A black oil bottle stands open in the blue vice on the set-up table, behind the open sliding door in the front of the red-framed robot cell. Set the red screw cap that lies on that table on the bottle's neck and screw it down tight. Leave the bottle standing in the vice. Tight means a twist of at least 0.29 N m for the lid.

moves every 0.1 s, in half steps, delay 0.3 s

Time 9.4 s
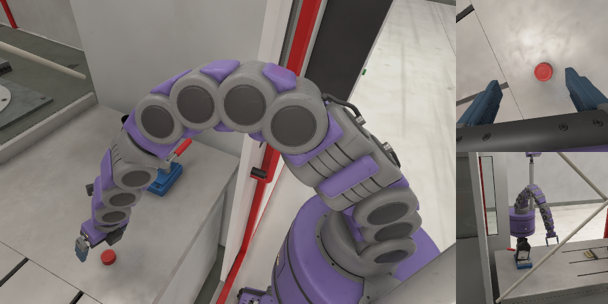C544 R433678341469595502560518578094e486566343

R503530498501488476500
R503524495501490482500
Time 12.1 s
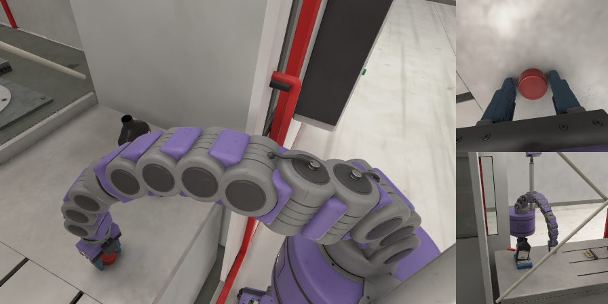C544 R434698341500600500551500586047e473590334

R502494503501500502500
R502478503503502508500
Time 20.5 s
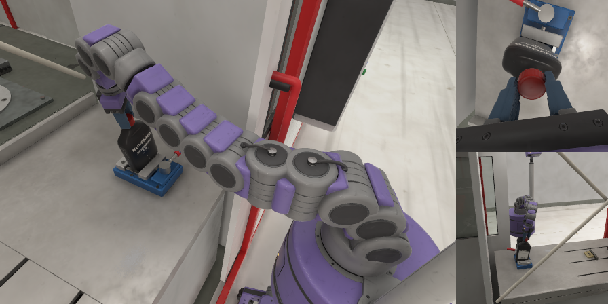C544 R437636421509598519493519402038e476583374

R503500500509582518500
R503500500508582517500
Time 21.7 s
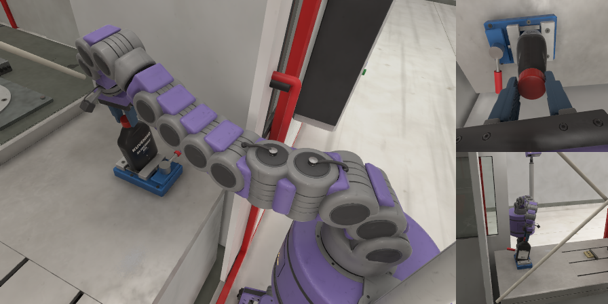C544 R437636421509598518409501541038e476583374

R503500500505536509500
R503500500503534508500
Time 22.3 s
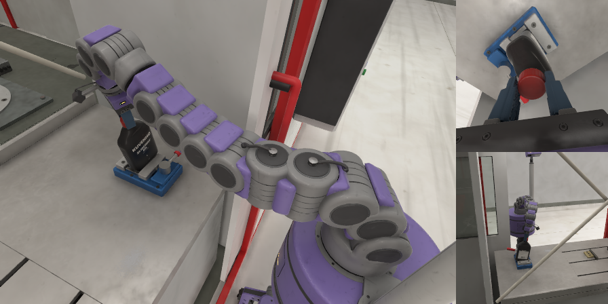C544 R438636421509598518441490580038e476583374

hold
R504498499500498500537
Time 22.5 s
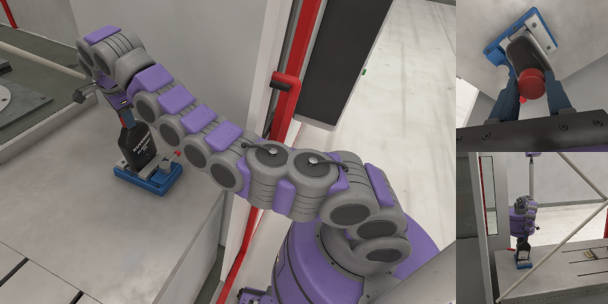C544 R437636421509598518436491576038e476583374

hold
hold
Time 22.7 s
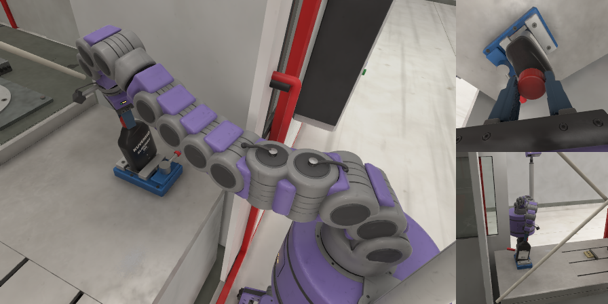C544 R437636421509598518436491576038e476583374

hold
hold
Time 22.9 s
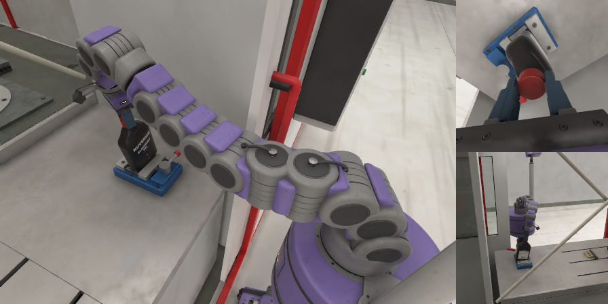C544 R437636421509598518436491576039e476583374

hold
hold
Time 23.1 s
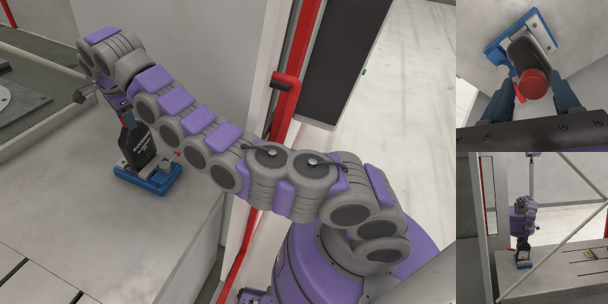C544 R437636421509598519435491576057e476583374

hold
hold
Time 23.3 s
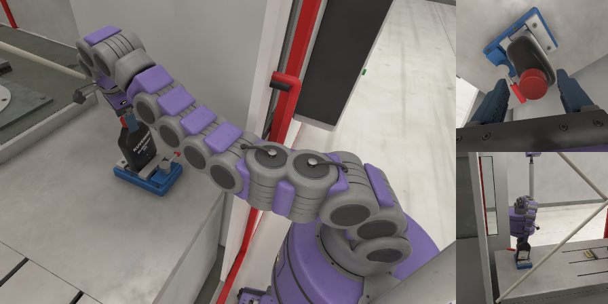C544 R437636421509598519435491576075e476583374

hold
R506498501
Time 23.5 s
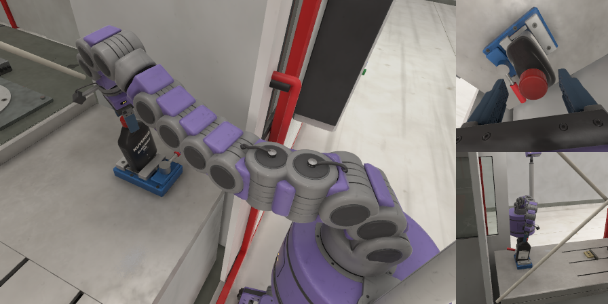C544 R437636421509598519435491576075e476583374

hold
hold
hold
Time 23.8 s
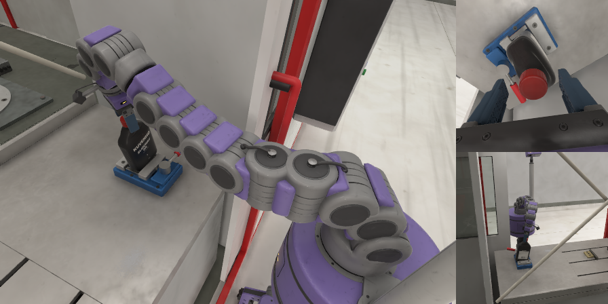C544 R437636421509598519435491576075e476583374

R504494502
R504484502e498478504
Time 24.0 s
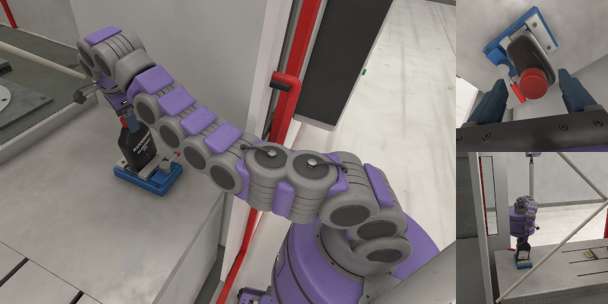C544 R438636421509598519435491576075e476583374

R504468499
R504464499e498464504
R504464499e498462504
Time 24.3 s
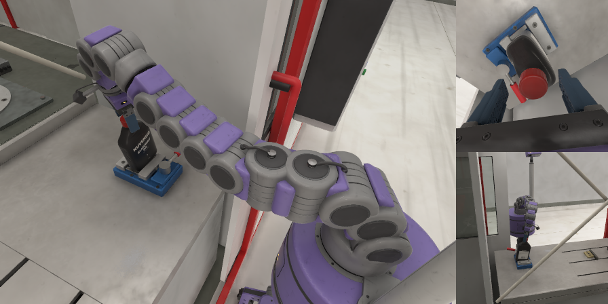C544 R438636421509598519435491576075e476583374

R503472500e498470504
R504472499e497470502
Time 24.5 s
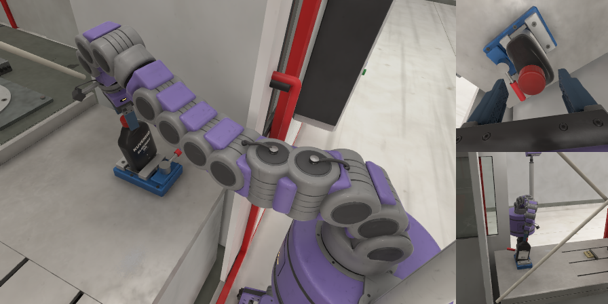C544 R438633421509598519435491576075e476580374

R503464500e498462504
R504460499e498458504
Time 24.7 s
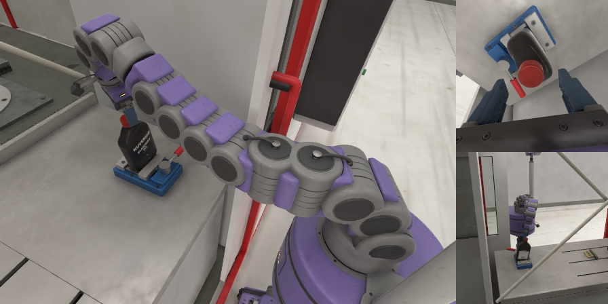C544 R438629421509598519435491576075e476576374

R506470501e498468504
R504474499e498472504
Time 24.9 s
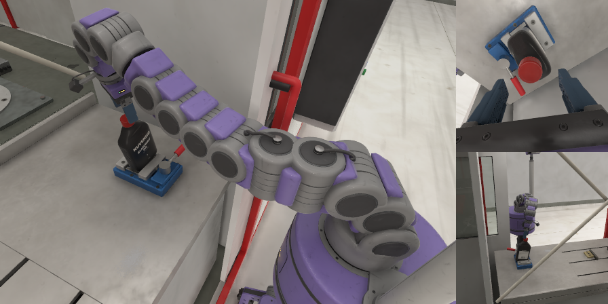C544 R438627421509598519435491576075e476574374

Re498482504
R504488499e497486502
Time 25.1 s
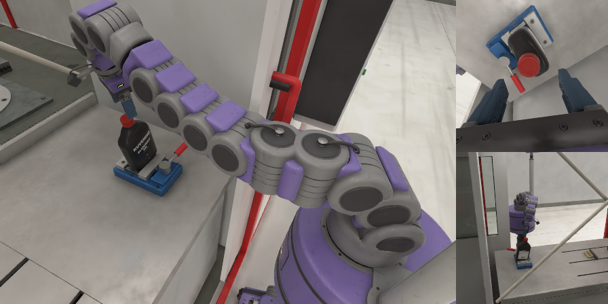C544 R438623421509598519435491576075e476570374

R503480500e495476504
R503462500e497460505
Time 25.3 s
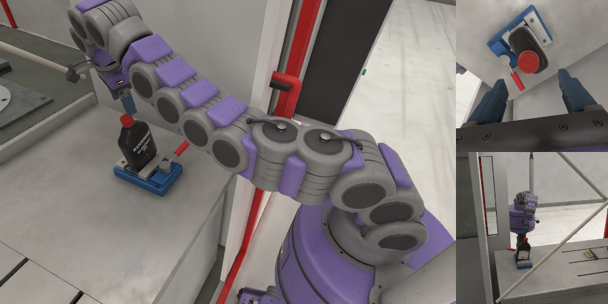C544 R438621421509598519435491576075e476567374

R506460501e498460504
R504466499e497466502
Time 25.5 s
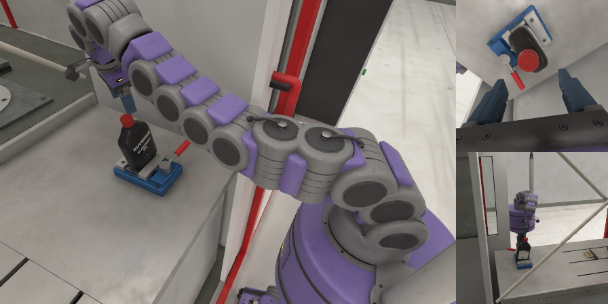C544 R438620421509598519435491576075e476566374

R504480499
hold
